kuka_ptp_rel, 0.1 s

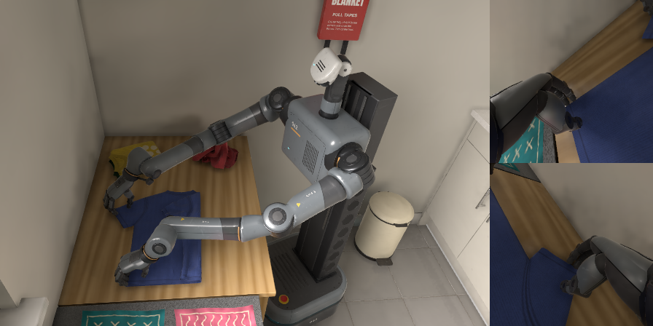R joints 43 32 -30 65 37 -57 17, 744 -257 30, -1 1 -100, 99 12 -1, 37, tips 17 20 124, 26 74 124, 6 74 125, -15 74 121. L joints 65 15 -57 40 53 -45 17, 776 54 30, -1 0 -100, -94 35 1, 36, tips 17 -20 124, 26 -73 125, 6 -74 125, -15 -74 121. Torso joints 578. Base. Camera 861 822 1156, -39 -65 -65, -88 46 8

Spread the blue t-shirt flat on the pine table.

R: PTP_REL {A1 -0.08, A2 -0.19, A3 -0.12, A4 -0.49, A5 0.02, A6 0.48, A7 -0.29}
L: PTP_REL {A1 -0.02, A2 -0.51, A3 -0.09, A4 -0.94, A5 0.12, A6 0.55, A7 -0.34}
L: GRIP(36.5)
